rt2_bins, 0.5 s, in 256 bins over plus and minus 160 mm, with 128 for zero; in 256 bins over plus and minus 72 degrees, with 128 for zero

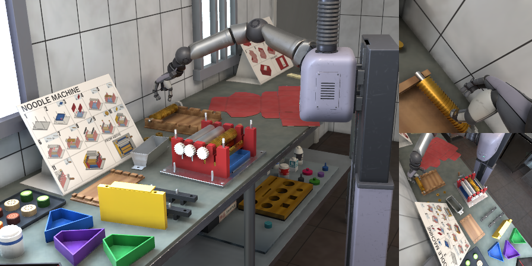R 663 -319 95, 0 0 -100, 95 -32 0, 39, tips 13 14 105, 20 65 105, 6 65 105, -8 33 55. Base. Camera 125 1695 714, 18 -92 -35, -98 -18 -3

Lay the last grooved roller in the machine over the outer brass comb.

0 129 127 97 129 128 127 132 128 128 128 128 128 128 128 128 128 128 128 128 128 128 128
